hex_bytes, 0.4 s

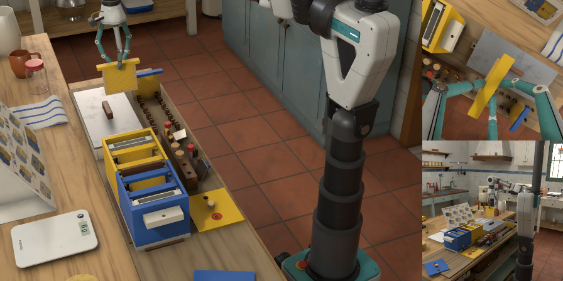R -315 919 1751, -1 100 0, -36 -1 93, 25, tips 0 -21 200, 15 9 200, -16 9 200. Base. Camera 1212, -1 57 82, 100 2 0

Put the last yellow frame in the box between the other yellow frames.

9082477C9817805802F0B800800800800800800800800800800800800
